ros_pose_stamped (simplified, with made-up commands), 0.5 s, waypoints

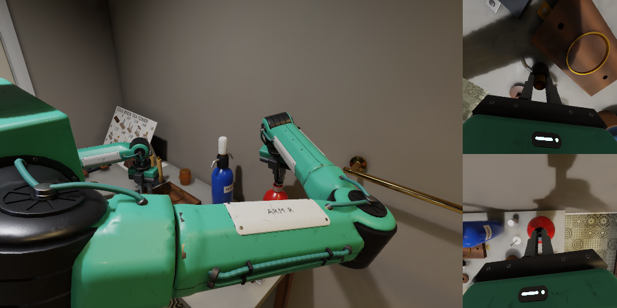R 721 -137 259, 31 4 -95, 13 -99 1, 9. L 504 359 68, 0 0 -100, 50 -86 0, 25. Base. Camera 58 -484 700, 68 58 -44, 66 -75 3
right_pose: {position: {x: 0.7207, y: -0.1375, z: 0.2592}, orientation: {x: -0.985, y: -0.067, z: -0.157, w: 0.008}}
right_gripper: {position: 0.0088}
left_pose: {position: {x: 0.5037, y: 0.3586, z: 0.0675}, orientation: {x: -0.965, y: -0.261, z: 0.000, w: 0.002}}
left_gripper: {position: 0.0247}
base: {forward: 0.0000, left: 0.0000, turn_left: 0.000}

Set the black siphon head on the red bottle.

right_pose: {position: {x: 0.7202, y: -0.1372, z: 0.2464}, orientation: {x: -0.985, y: -0.063, z: -0.160, w: 0.009}}
right_gripper: {position: 0.0061}
left_pose: {position: {x: 0.5035, y: 0.3584, z: 0.0680}, orientation: {x: -0.966, y: -0.260, z: -0.004, w: 0.002}}
left_gripper: {position: 0.0132}
base: {forward: -0.0005, left: 0.0000, turn_left: 0.000}
